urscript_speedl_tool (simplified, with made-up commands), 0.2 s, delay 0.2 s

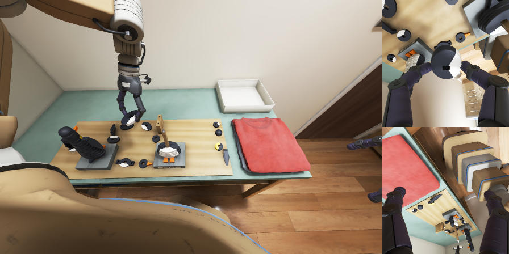R 406 294 108, -28 96 -1, -50 -15 -85, 126, tips 0 -74 146, 0 74 147. L -225 349 326, -22 92 -33, 86 2 -51, 44, tips 0 32 145, 0 -28 145. Base. Head 20 52. Camera 1359, 0 79 61, 100 0 0

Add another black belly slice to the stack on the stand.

right: speedl(in_tool([0.002, 0.001, 0.000, 0.00, 0.00, 0.00]), a=5)
right: rq_move(0)
right: set_thumb([0.000, 0.000, 0.000])
right: set_index([0.000, 0.000, 0.000])
left: speedl(in_tool([0.048, 0.183, -0.081, 0.57, -0.03, 1.30]), a=5)
left: rq_move(197)
left: set_thumb([0.000, 0.000, 0.000])
left: set_index([0.000, 0.000, 0.000])
set_base([0.000, 0.000, 0.00])
set_head([0.00, 0.00])
